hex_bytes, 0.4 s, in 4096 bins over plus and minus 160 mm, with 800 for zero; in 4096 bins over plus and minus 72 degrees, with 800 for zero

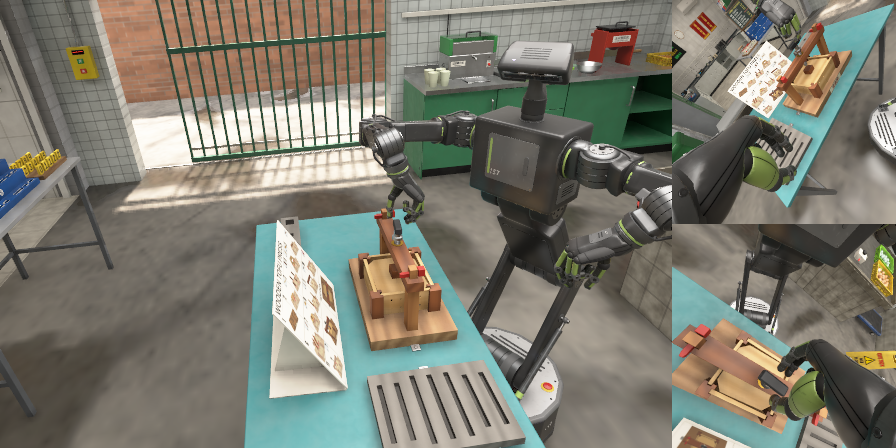R 142 608 1097, -34 94 -3, 94 34 8, 36, tips 15 22 125, 23 72 125, 6 72 126, -10 40 66, -21 39 60. L 472 593 752, -1 100 0, 92 0 -39, 19, tips 15 -30 125, 24 -64 126, 6 -64 125, -10 -41 66, -22 -39 59. Base. Camera 903, -3 49 87, 100 6 0

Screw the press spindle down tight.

80F8649107FE82385FBEB8098528007FD7B88008037B1801800800800800800800800800800800800800CC8800800800800800800800800800800800800800800800800800800
